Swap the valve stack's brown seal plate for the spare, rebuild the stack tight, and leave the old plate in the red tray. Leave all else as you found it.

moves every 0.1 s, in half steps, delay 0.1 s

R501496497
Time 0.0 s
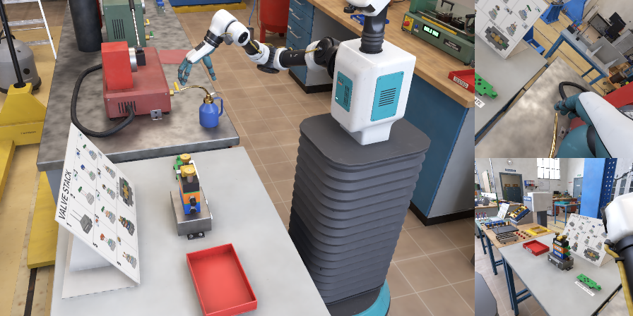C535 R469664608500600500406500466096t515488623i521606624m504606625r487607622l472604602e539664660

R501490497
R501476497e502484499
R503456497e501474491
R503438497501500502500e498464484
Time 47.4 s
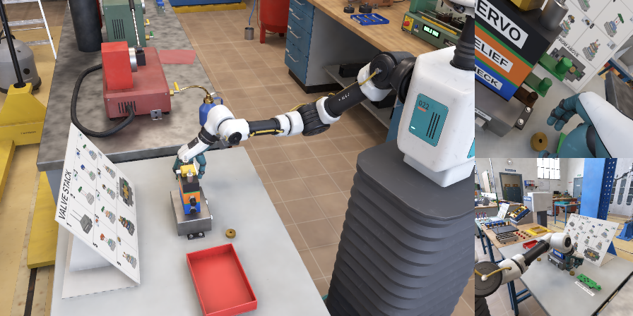C535 R468707526500600500404500474036t515521624i524572625m507572625r490540562l479539555e567671557

R496412500476500492500r500501503l500500502
R496424500466500489500r500500502l500500502
R494426496462500489500r500500502
R494426489462500491500l500500502
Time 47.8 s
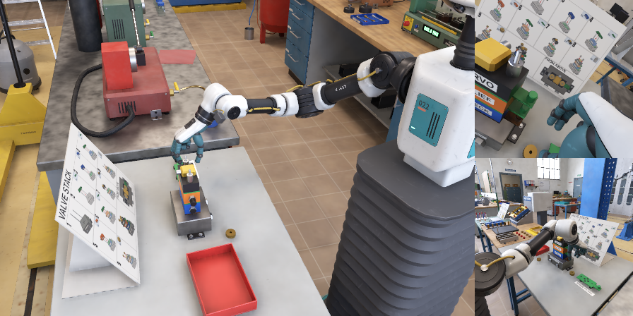C535 R467692525505598481404500473036t515521624i524572625m507572625r490540565l479539558e563659567

R495426481460500491500
R499426468460498496500
R501426457459496499500
R504428449461496500500
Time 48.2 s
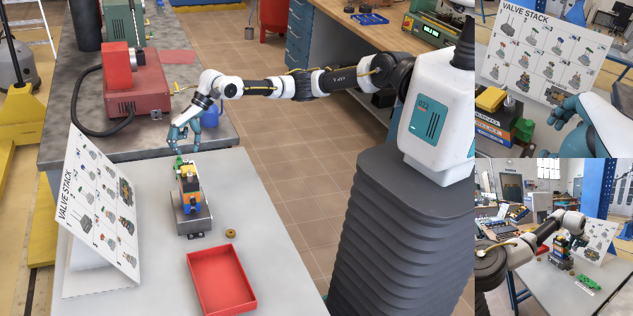C535 R466679519509590457404497472036t515521624i524572625m507572625r490540566l478539559e561649573

R504432447464496501500
R503444456470498501500
R502460467479498501500
R504476481489498500500
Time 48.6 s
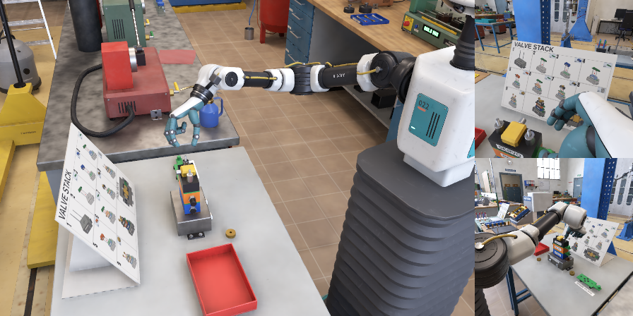C535 R466668511510580441404491472036t515521624i524572625m507572625r490540566l478539559e560646574

hold
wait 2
R502498499i500501500
Rt500496501i500506502m500502501r500500501
Rt500486502i500516503m499511502r500496511l501499504
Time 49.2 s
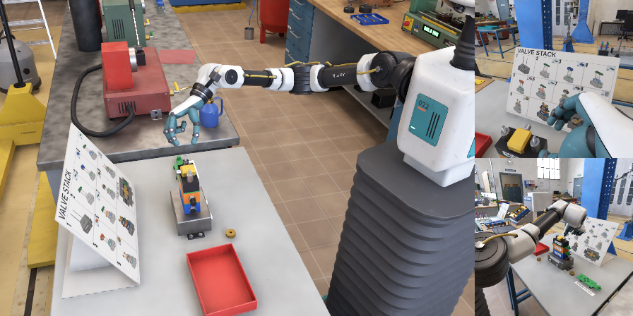C535 R467667510510579439405490471036t515521624i524572625m507572625r490540566l478539559e560646574

Rt500475501i498523501m499523502r498511540l501501526
Rt500472498i497527497m498529500r496546554l497524546
Rt500479496m498524498r496565543l492558541
Rt500489497r499556517l492563519
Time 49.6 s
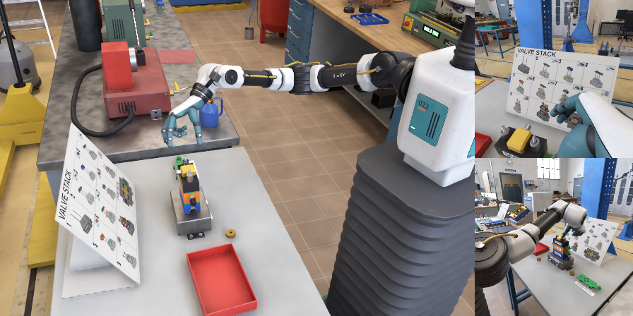C535 R467667510510579439405491471089t515495625i521600626m505598627r488562616l478547597e560646574

Ri500503499r501525500l496540499
Rr501511498l500517493
hold
hold
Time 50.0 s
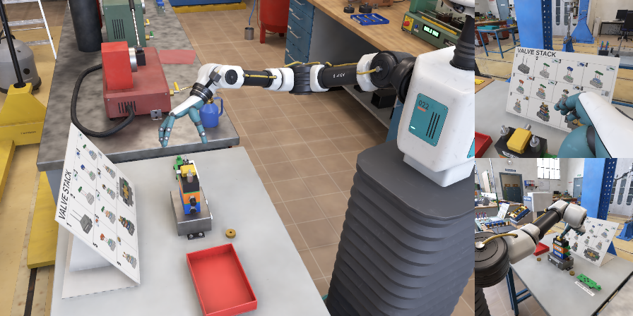C535 R467667510510579439405490471096t515488623i521606624m504606625r487604622l472601604e560646574

hold
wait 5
R503498497t500502501i500498501m500498500r500499500
R504508488t500517501i500484501m500487500r500488500l500492504
R506524476
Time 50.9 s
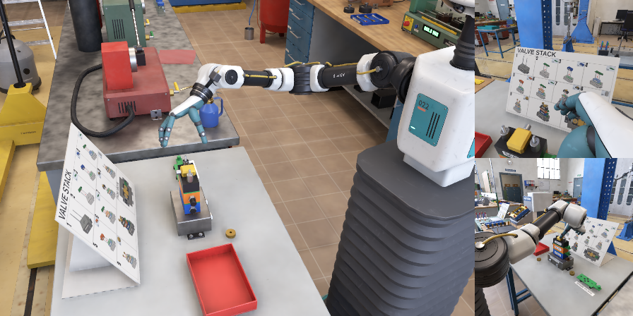C535 R467668509510579439405490471096t515490624i521602625m504603625r487604622l472603603e560647573

R509544460t500513501m500488500r500489500
R509558450r500491500l500493503
R511560449t501503499i500497500m500495500r500496500l500493503
R508552454t500500497m500495500r500496500
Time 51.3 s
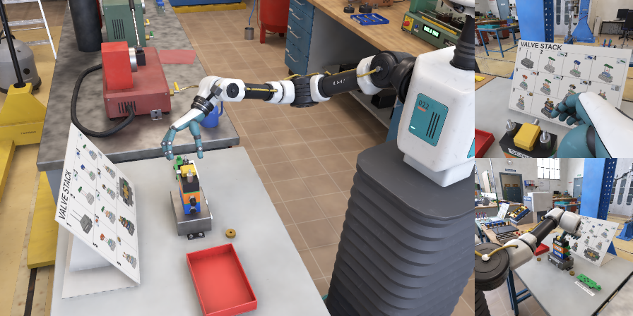C535 R468678501511579439405491471070t515505625i521589625m504591625r487590622l472592608e561658566

R508540465t500498500i500495500m500497500r500498500
R506530472t501518500i500488500m500492500
R505516485t500501500i500501500m500499500
R503506492
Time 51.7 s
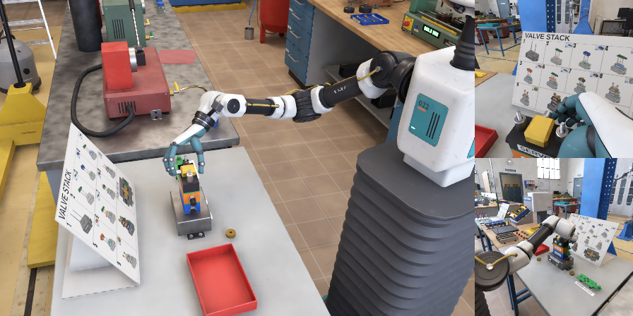C535 R469685496511579439405491471053t516514625i521581625m504584625r488589622l472589609e562664560

Ri500508500m500503500
Ri500503500
hold
Rt500505500i500495500m500495500r500496500l500495500
hold
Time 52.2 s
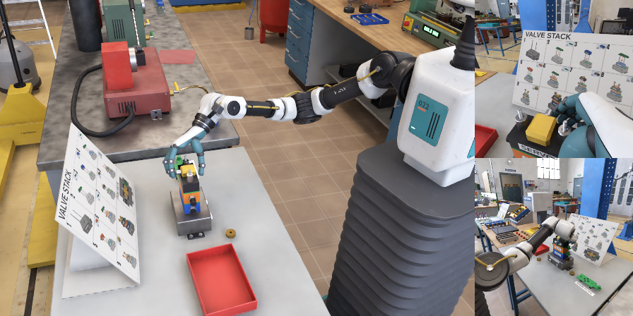C535 R469685496510579439405491471066t515506624i521588625m504587625r488588622l472589609e562665560

Rt500505500i500495500m500495500r500496500l500495500
Rt500504500i500495500m500495500r500495500l500495500
Rt500504500i500495500m500495500r500495500l500495500
Rt500504500i500495500m500495500r500495500l500495500
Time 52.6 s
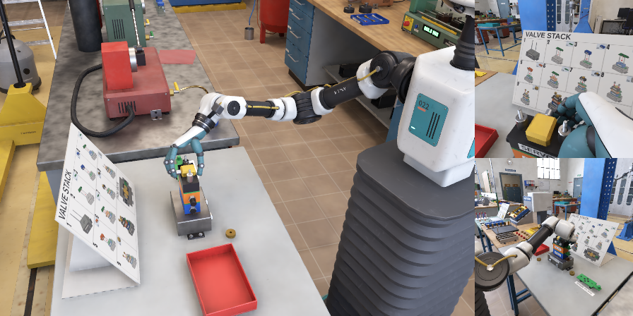C535 R469685496510579439405491471054t515512624i521581625m504580625r488583622l472582609e562665560

Rt500504500i500495500m500495500r500495500l500495500
Rt500504500i500495500m500495500r500495500l500495500
Rt500504500i500495500m500495500r500494500l500495500
Rt500499500i500495500m500495500r500494500l500495500
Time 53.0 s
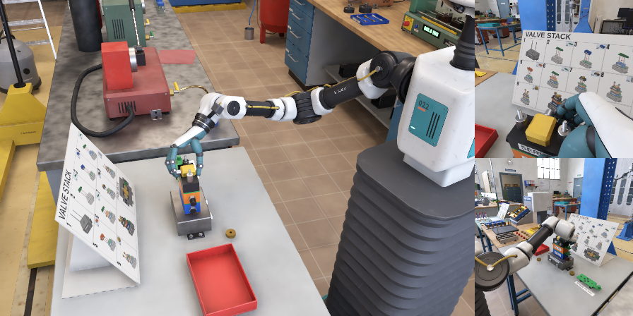C535 R469685496510579439405491471044t515516625i521576625m504575625r488576622l472575609e562665560

Rt500509499i500495499m500498499r500494500
R504496499t502531492i500485496m500493497
Rt505549481i500476493m500488496r500493498
Rt506553475i500472491m500485495r500491497
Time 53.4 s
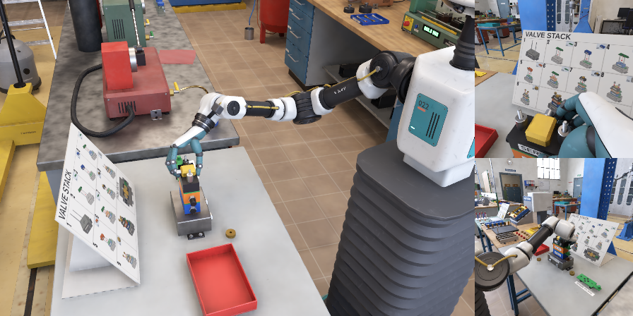C535 R469685496511579439405491471040t515518624i521574625m504573625r487572622l472571609e562665560

Rt506553475i499470490m501483495l500499500
Rt505546480i499473492m501485495r501492498l500498500
R502490499497500499500t504541485i499476494m501486497r501493498
R500480500493498498500t505546481i500474492m500485495r501492498
R500462500491498499500t505550477i500471491m500483495
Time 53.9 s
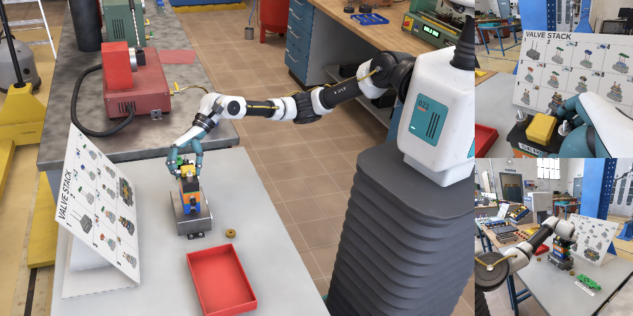C535 R469685496511578439405491471040t516519624i520574625m504573625r487572622l472570609e562664560

R501442502491498499500t506552475i500469490m501483494
R503424501494498500500
R503410501
R504414500
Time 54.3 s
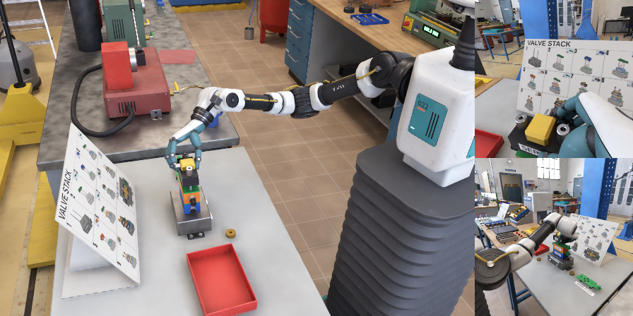C535 R469675496513575435405490470039t516519624i520574626m504573625r487572622l472570609e559659564

R504426499
R504450499
R502470499
hold
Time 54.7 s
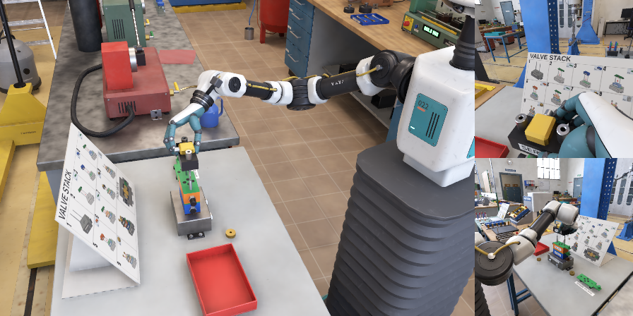C535 R469664496513575435405490470039t516519624i520574626m504573625r487572622l472570609e557655565

hold
hold
R517494494498494501500
R532494488498486501500
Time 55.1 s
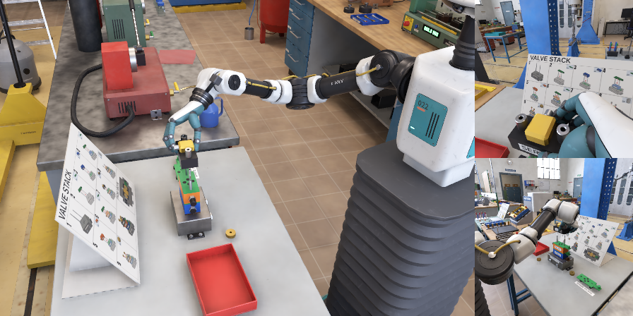C535 R469664496513575435405490469039t516519624i520574626m504573625r487572622l472570609e557654565

R554494479500476500500
R569494474499468498500t505552474
R584498468499462498500
R588502462497460499500
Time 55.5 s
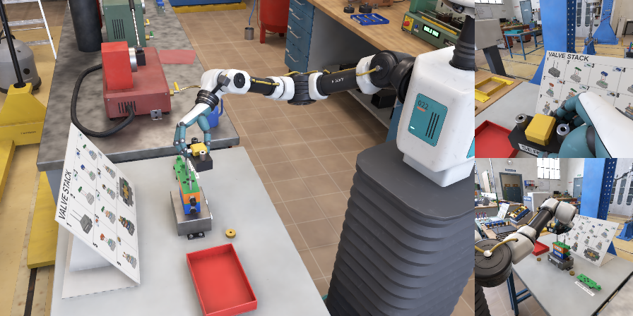C535 R481664491526575439413490452039t515519624i520574626m504573625r487572622l472570609e559652570

R590522455498468501500
R591542446498476501500
R589560441499486498500
R584566438499492498500
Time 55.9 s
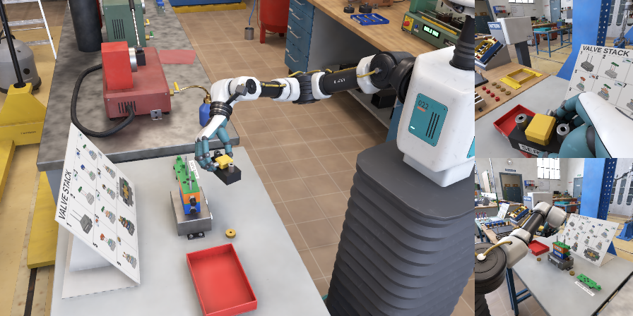C535 R498672483535575443422490438039t515519624i520574626m504573625r487572622l472570609e564656571

R582572439499494498500
R582572439500494500500
R582572439500494500500
R579572438498494501500
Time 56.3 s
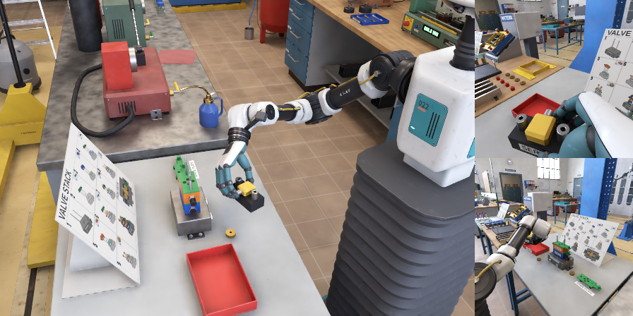C535 R513687471538574445425490435039t515519624i520574626m504573625r487572622l472570609e575673562

R574578442498494501500
R566584449
R547596465500496500500t504552475
R525598482
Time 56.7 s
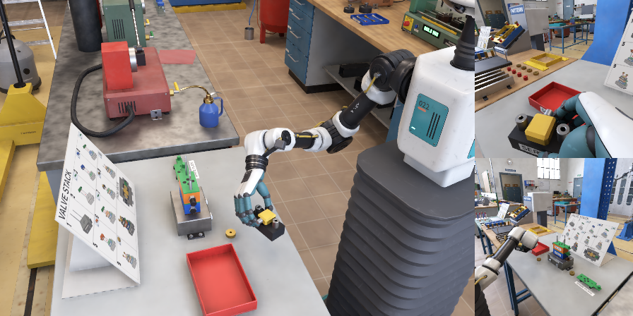C535 R525703462539574446426490433039t515519624i520574626m504573625r487572622l472570609e590687546

R509584495
R504560499
R502538499
R502526499
